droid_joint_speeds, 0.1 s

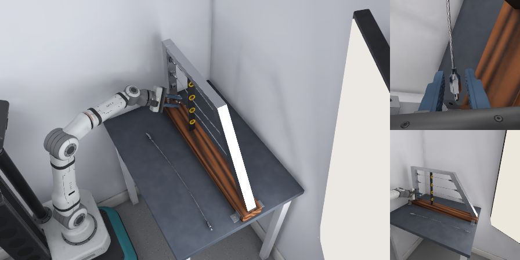R joints -26 9 95 -67 39 138, 675 157 109, 88 -21 -42, -47 -44 -76, 26. Torso joints 56. Base. Camera 194 -910 1322, 30 56 -77, 88 -48 -1

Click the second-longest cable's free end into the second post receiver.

[0.00, 0.00, 0.01, -0.01, 0.00, 0.01, 1.00, 0.000, 0.000, 0.000, 0.00]
